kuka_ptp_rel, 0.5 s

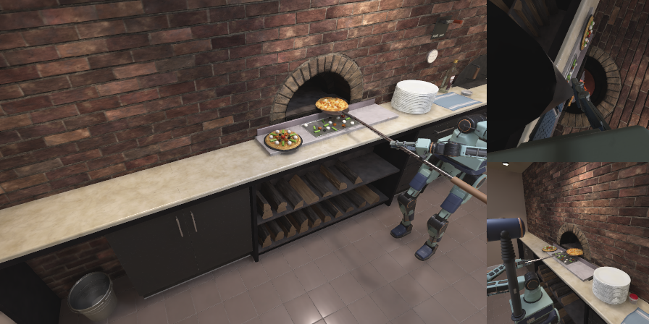R joints -81 88 -89 127 34 25 -65, 494 -124 100, 38 -89 -27, 59 0 81, 21. Torso joints 408. Base. Camera 1835 760 1030, -30 -74 -60, -91 41 -5

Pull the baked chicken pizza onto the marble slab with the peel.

PTP_REL {A1 -5.85, A2 6.96, A3 -5.63, A4 -14.99, A5 -3.44, A6 24.17, A7 7.61}
GRIP(0.0)
